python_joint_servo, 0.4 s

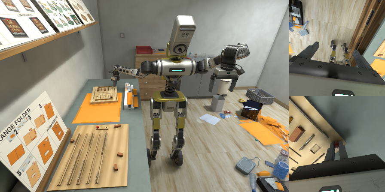R joints -59 2 110 66 -126 85 -5, -376 -530 877, -7 -16 -98, -92 40 0, 14. L joints 131 30 -110 81 -56 97 -133, 464 155 1226, 0 0 -100, 0 -100 0, 110. Torso joints 465. Base. Camera 1208 -337 1603, -87 7 -48, 8 100 2
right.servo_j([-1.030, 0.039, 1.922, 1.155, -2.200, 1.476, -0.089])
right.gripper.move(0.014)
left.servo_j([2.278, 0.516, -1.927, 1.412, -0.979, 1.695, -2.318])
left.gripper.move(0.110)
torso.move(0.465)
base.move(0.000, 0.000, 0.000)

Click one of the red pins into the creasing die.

right.servo_j([-1.034, 0.042, 1.922, 1.152, -2.195, 1.481, -0.088])
right.gripper.move(0.029)
left.servo_j([2.277, 0.516, -1.928, 1.411, -0.980, 1.694, -2.319])
